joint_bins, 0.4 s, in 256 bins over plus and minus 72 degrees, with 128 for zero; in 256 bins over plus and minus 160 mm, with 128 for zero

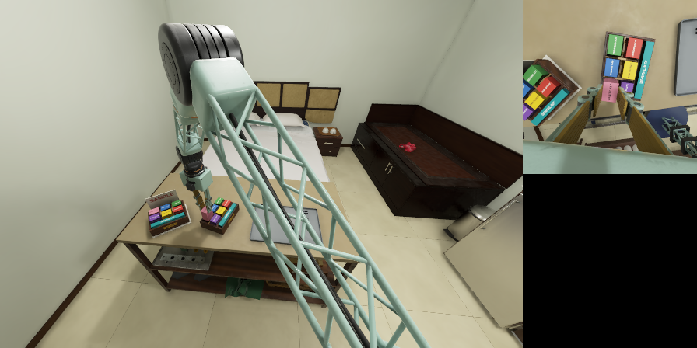R joints -42 51 90 0 39 58, 673 572 946, -1 -1 -100, -29 -96 1, 37. Torso joints 223. Camera 67 218 1665, 79 7 -62, 8 -100 0

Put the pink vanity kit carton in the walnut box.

128 133 127 128 123 128 46 128
